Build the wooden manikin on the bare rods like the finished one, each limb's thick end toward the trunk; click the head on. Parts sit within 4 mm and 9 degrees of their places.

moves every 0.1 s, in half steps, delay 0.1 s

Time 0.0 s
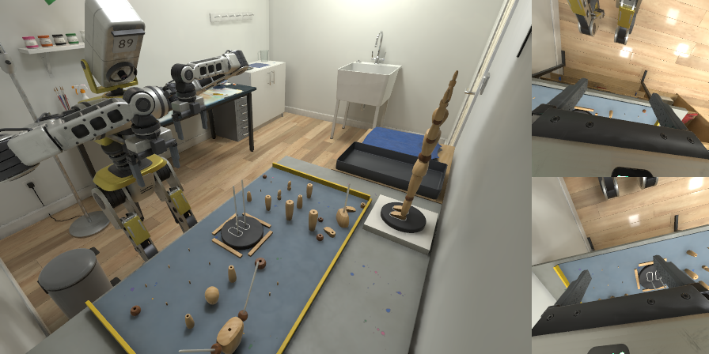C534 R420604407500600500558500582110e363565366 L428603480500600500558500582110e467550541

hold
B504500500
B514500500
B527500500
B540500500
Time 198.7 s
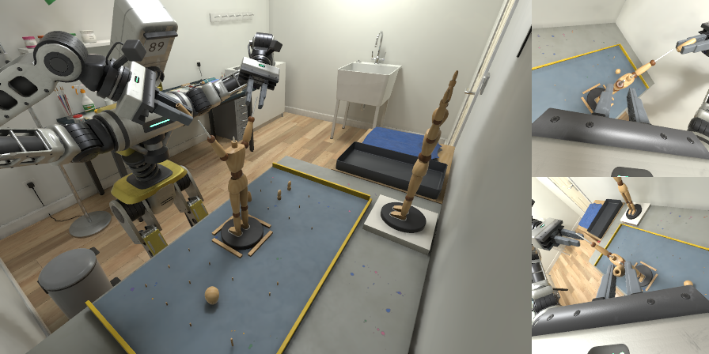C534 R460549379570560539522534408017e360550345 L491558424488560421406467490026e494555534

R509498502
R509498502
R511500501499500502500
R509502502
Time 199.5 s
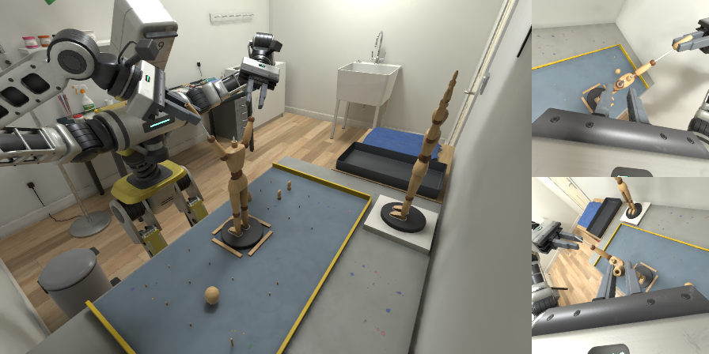C534 R463550380569561538521533408017e363549345 L491558424488560421406467490026e494555534

R503510503
R503508503
hold
hold
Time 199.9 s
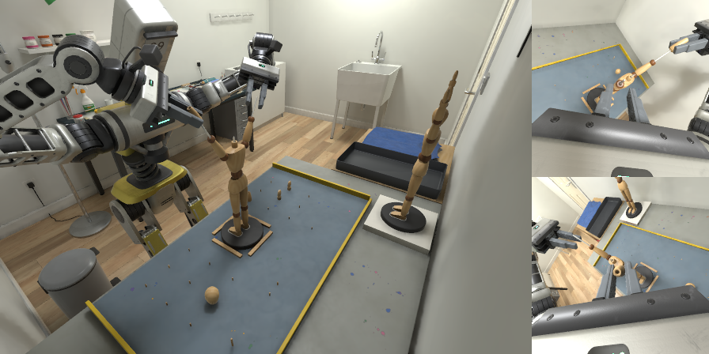C534 R464551380569561538521533408017e363549345 L491558424488560421406467490026e494555534

hold
R503510505500500500508
R507522511e498500500
R510536514e498504499
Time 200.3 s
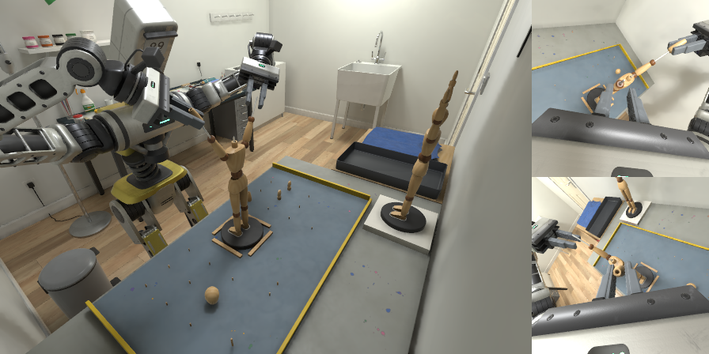C534 R465554382569561538521533408017e363549345 L491558424488560421406467490026e494555534

R511540518e501506498
R510534514
R507524511
R503512505
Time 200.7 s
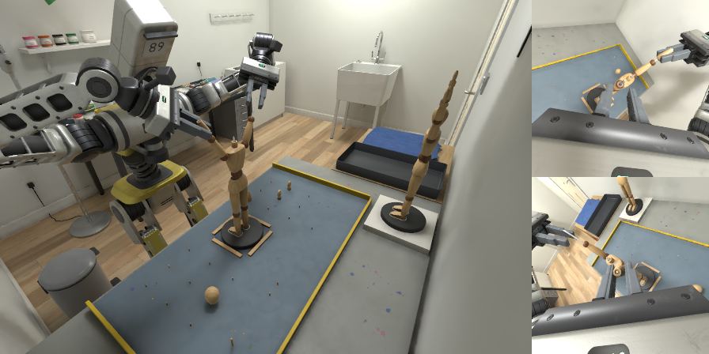C534 R467561385569561538521533408017e363550345 L491558424488560421406467490026e494555533

R500504502
R500500500
hold
R500500500502500500510
R500500500502500500508
R500500500500500500500
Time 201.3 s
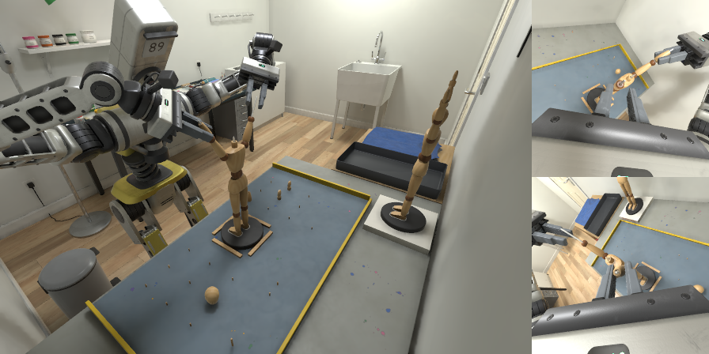C534 R467562385569561539521534408027e363551345 L491558424488560421406467490026e494555533

hold
hold
hold
R488490493 L497518505503502497507
R476478485 L495542512507504496500
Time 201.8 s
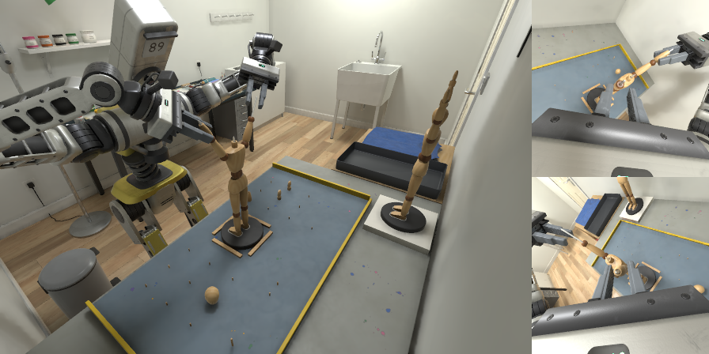C534 R466561384569561539521534408025e362551345 L490560425488561421406468490031e494556534

R466468480 L492566518511504493500
R460464479 L489584523514508490500
R465468482 L490598527518510489500
R476478485 L489604530520510489500
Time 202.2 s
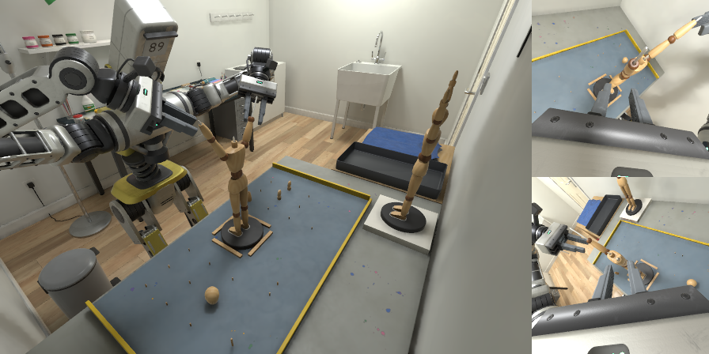C534 R458554380569561539521534408025e357552345 L488577430488569429403475493033e494561538

R488490493 L489606530520510489500e496518517
L489606532520510489500
R500500500 L489606532520510489500
L489606530520510489500
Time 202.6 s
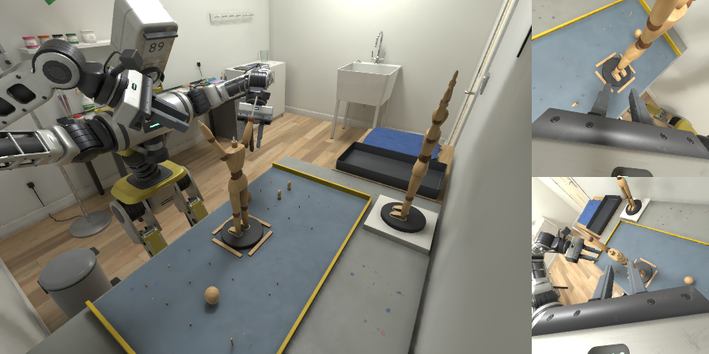C534 R457552379569561539521534408025e356552345 L486601436489580441401484497033e494566541

L489606530518510489500
L489606532518510489500
L489604532520508489500e507514494
L489602530520508489500e510512489
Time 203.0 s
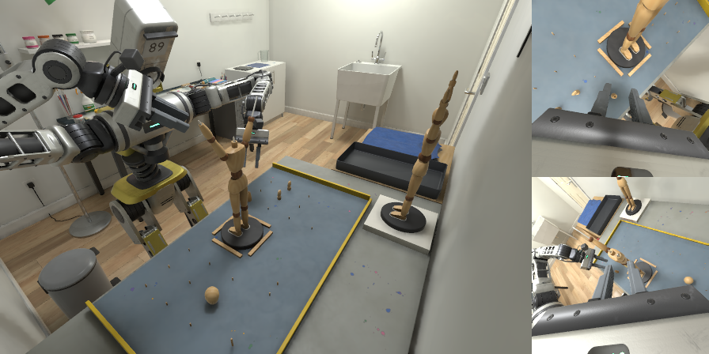C534 R457552379569561539521534408025e356552345 L483624443492588453400493503033e495571540

L490596527518510489500e511516487
L492586525516508490500e512518481
L495564520513506493500e509516487
L495542514507504496500e505510488
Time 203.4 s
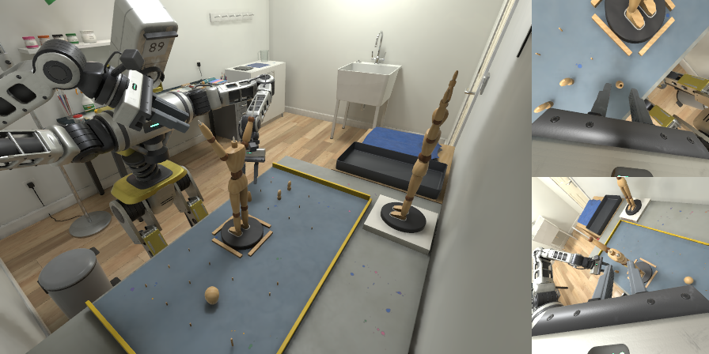C534 R457553379569561539521534408025e356552345 L482643448496593464400499509033e497574537

L498520507503502497500
hold
hold
hold
hold
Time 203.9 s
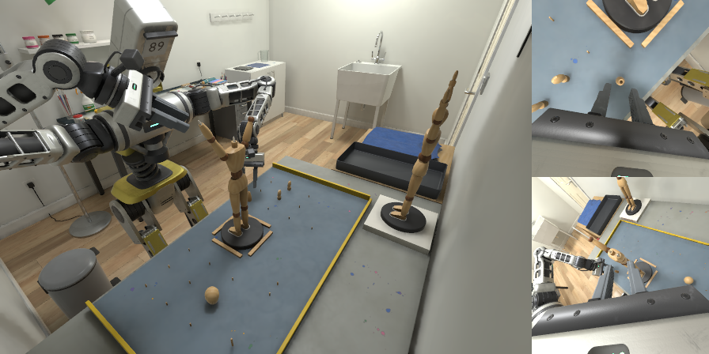C534 R457553379569561539521534408025e356552345 L481645449497594466400500509033e498575536

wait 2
L500514494
L501528487
L500542484
L498550482
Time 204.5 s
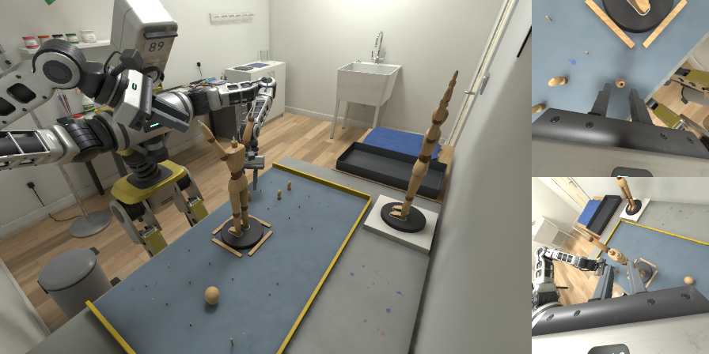C534 R457552379569561539521534408025e356552345 L481649447497594466400500509033e499577532

L499542486
L500528490
L499514494
hold
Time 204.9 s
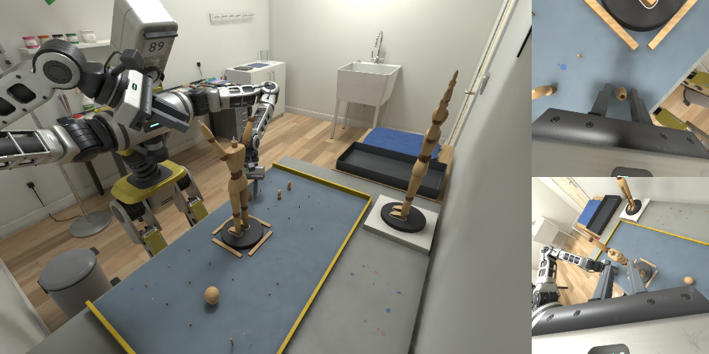C534 R457552379569561539521534408025e356552345 L481658445497594466400500509033e501580528

L500500500
L500500502500500500467
hold
L500500500
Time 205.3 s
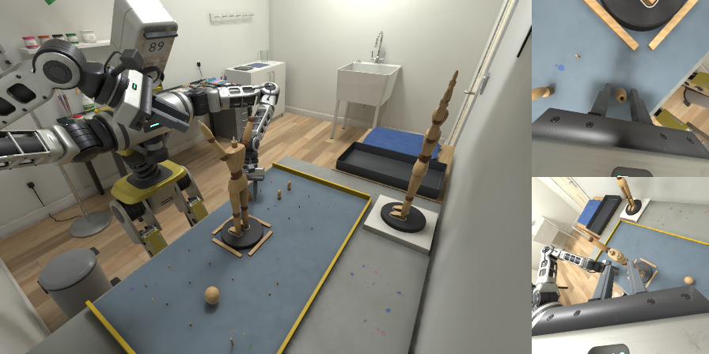C534 R457552379569561539521534408025e356552345 L481658445497594466400500509017e501580528

hold
hold
hold
L500482500
L500462500
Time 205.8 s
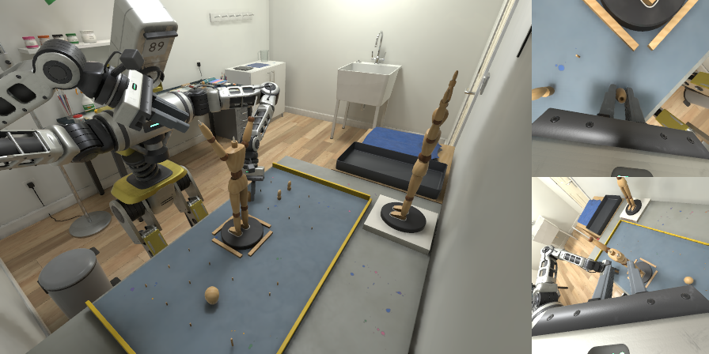C534 R457553379569561539521534408025e356552345 L481656445497594466400500509017e501579528

L503438497498500500500e494470516
L506418492495500503500e490462519
L509404487491500506500
L510398483490500509500
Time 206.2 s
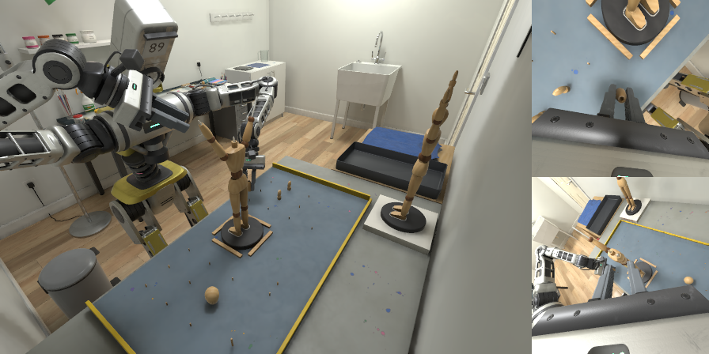C534 R457552379569561539521534408025e356552345 L482639443495592462400498509017e499572533

L514398480490500509500
L514398480488500509500
L514398482488500509500
L514396482488500509500e493472504
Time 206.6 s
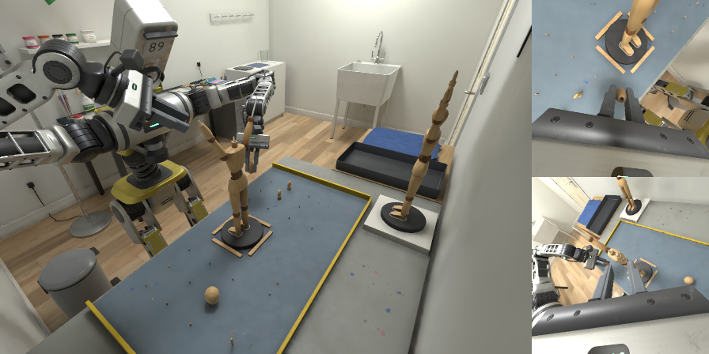C534 R457553379569561539521534408025e356552345 L485616439489588454401492510017e497568536

L514396480488500509500
L514398480488500509500
L514398480488500509500
L514396482487500507500
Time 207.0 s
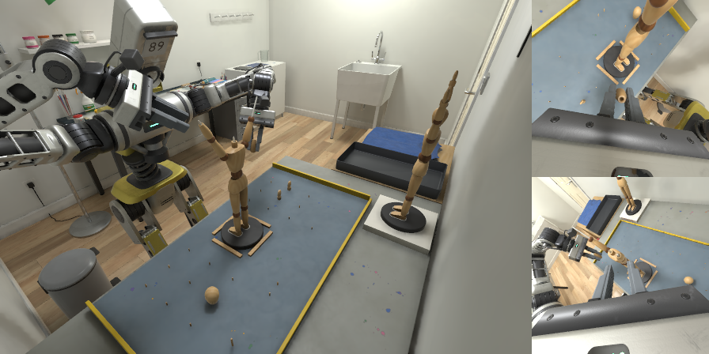C534 R457553379569561539521534408025e356552345 L488593435483583446402486511017e496562535

L514398482487500507500e499472486
L514398480488500509500e498468482
L514396480488500509500
L514398482487500507500
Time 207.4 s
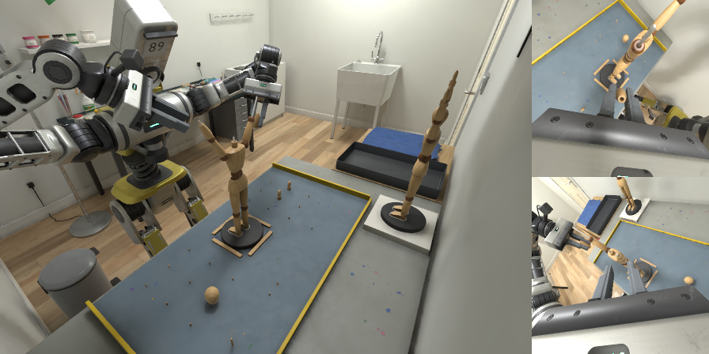C534 R457553379569561539521534408025e356552345 L491570431478576439403481512017e496556531

L515404484487500507500
L513416485489498507500
L507438488493498506500
L504460493495500503500
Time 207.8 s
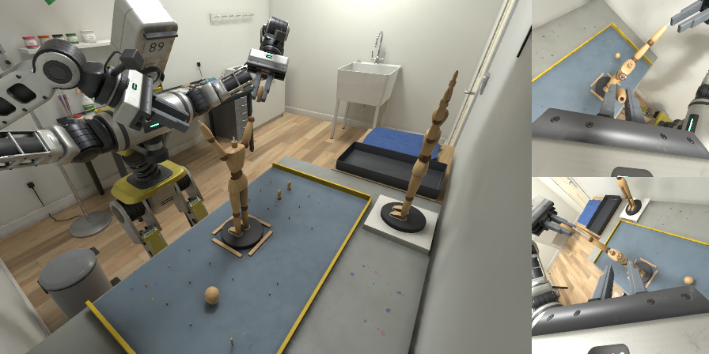C534 R457552379569561539521534408025e356552345 L494552428474570434404477513017e496551525

L503480497
hold
hold
hold
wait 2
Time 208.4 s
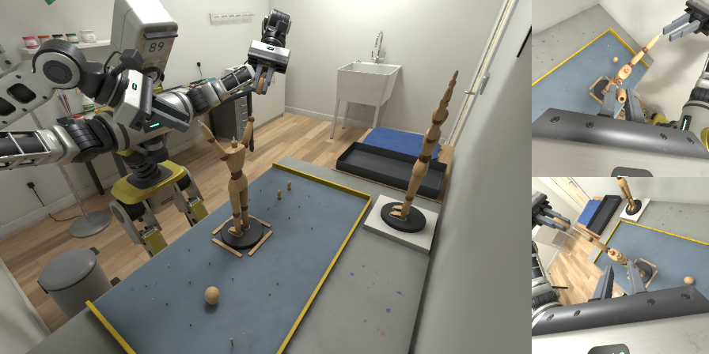C534 R457552379569561539521534408025e356552345 L494550427474569433404477514017e496550524

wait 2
L500500498
L500498494
L500496492502500500500
L500496490
L500498490502500500500
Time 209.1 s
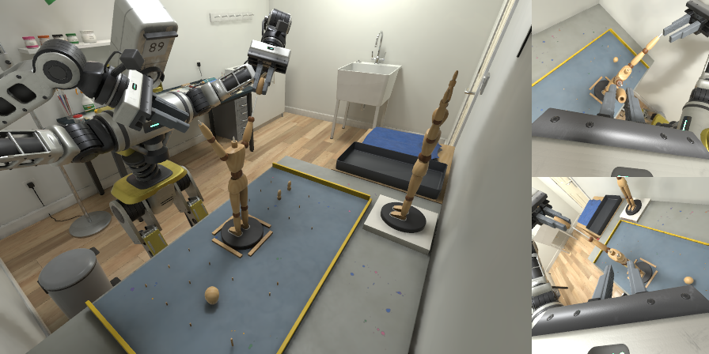C534 R457552379569561539521534408025e356552345 L494549426474570433404477514017e496549522

L500498490
L498498490
L498500490502500500500
L498504492
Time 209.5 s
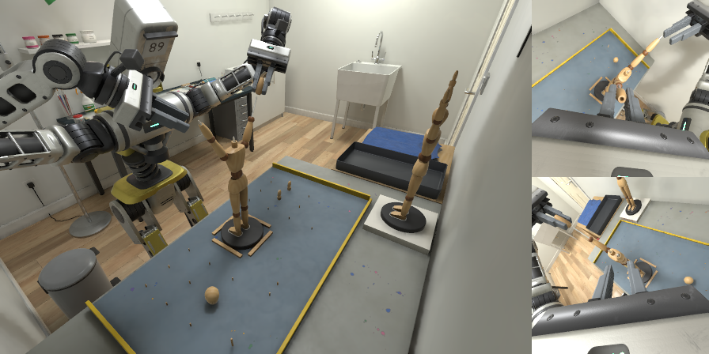C534 R457552379569561539521534408025e356552345 L494549424474570434404477514017e496548520

L496508493
L497510495
L497510497
L499510496
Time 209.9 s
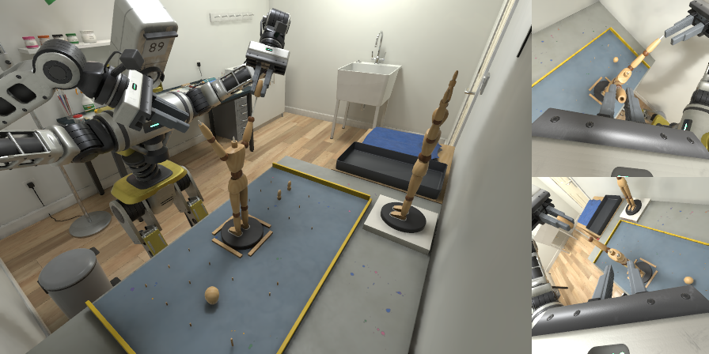C534 R457552379569561539521534408025e356552345 L493550422474571434404477513017e497549519

L500506498
hold
hold
L497510495500500500508e499498502
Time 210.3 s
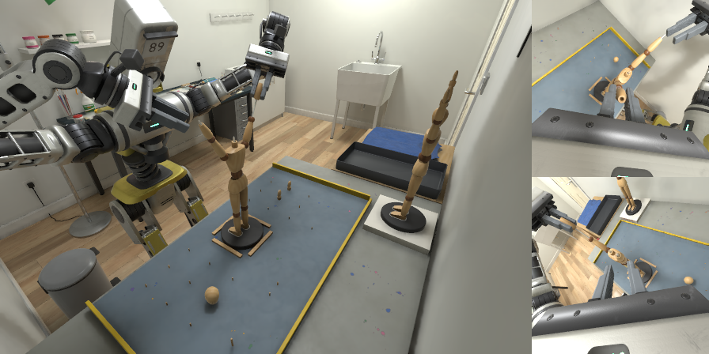C534 R457552379569561539521534408025e356552345 L493552422474571434404477513017e497549519

L491522490e501502504
L488534484e503508503
L487542483
L490536486
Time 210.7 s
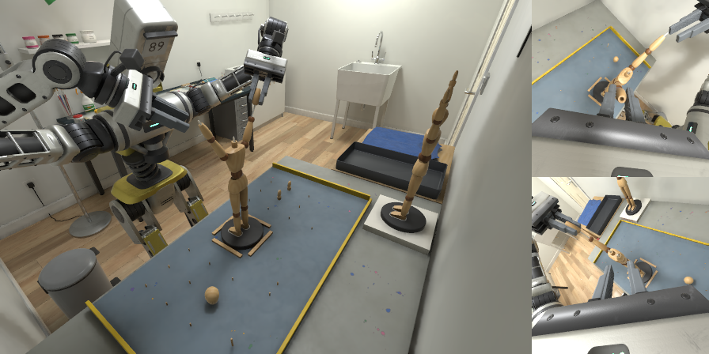C534 R457553379569561539521534408025e356552345 L491557419474571434404477513017e497550520

L493524489
L497512495
hold
hold
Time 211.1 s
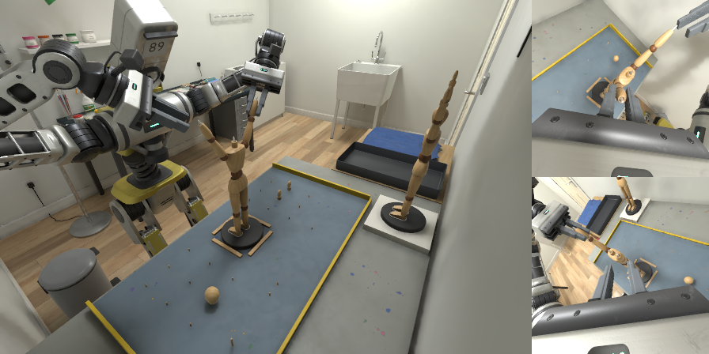C534 R457552379569561539521534408025e356552345 L490562417474571434404477513017e498551520

hold
L500500500500500500510
L500500500500500500508
hold
hold
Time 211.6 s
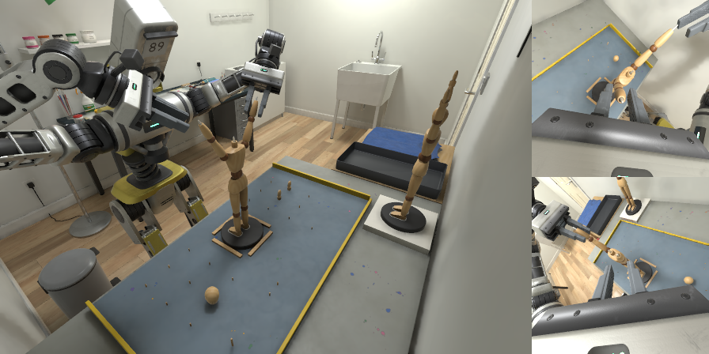C534 R457552379569561539521534408025e356552345 L490562417474571434404477513025e498551520

hold
hold
R497512486495502503500 L505486513
R493526471490504509500 L511472528
R487542454483508515500 L519462543498502500500
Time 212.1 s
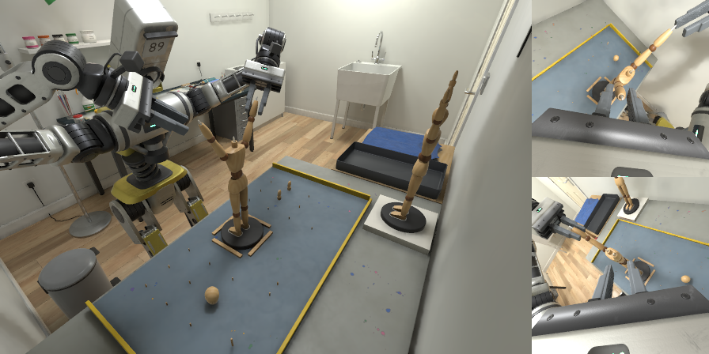C534 R456555376568564535519531407025e356552345 L491559420474571434404477513025e497551521

R483556438476510518500 L523468552498504499500
R480564429472512521500e488502501 L525516550497508497500
R478566427472512521500e488500503 L527570541495512495500
R478562429474512521500 L527598534493514496500
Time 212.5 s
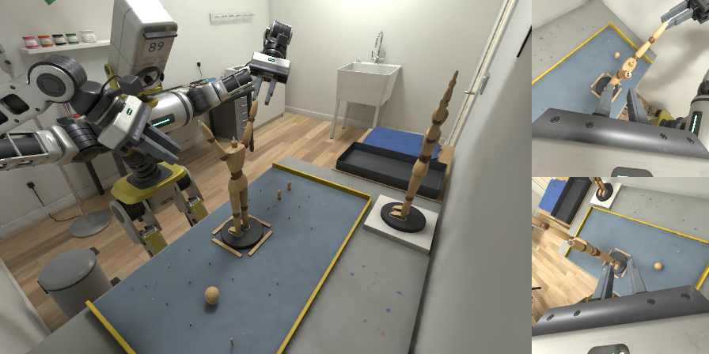C534 R452569361559579516508514401025e353553345 L496562431472569434404479520025e497557530

R482554434476512518500 L526602531493516496500
R486542452481508515500 L524600529495516495500e493544539
R490528469488506511500 L524602531495514495500
R494512485 L525602533493514496500
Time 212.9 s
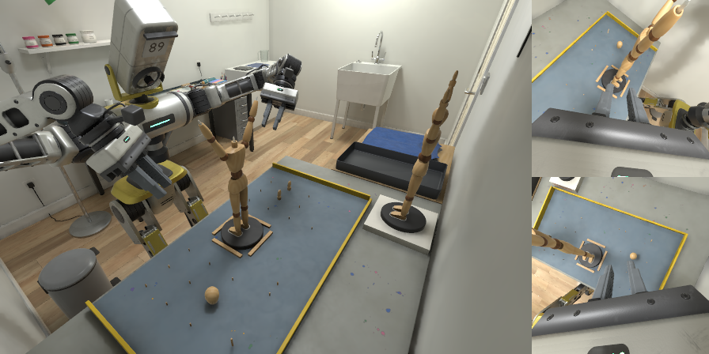C534 R448578350550586501500501400025e353554344 L502585438466567434406484531025e496568539

L525602533492516494500
L524600531492516494500
L524600531495514495500
L524600531495514495500
